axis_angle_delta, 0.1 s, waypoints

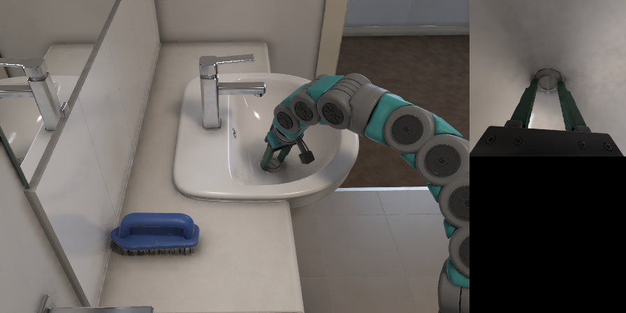R 659 -146 661, 33 -11 -94, 34 94 0, 37. Camera 162 499 1426, 52 -52 -68, -72 -70 -1

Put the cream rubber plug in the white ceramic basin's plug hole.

position: -0.1 0.0 -0.1; rotation: -1.00 -0.06 0.04 0.1; gripper: 5.0
